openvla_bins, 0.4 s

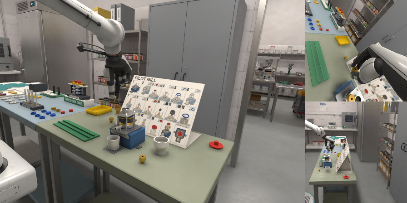R -180 -29 803, -4 96 27, -2 -27 96, 16, tips 22 47 176, 34 84 178, 9 85 177, -14 61 80, -32 59 72. Base. Camera 371, 5 -97 -25

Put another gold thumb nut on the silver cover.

179 124 91 131 72 115 2 128 128 128 128 128 128 128 128 128 128 128 128 128 128 128 128 128 128
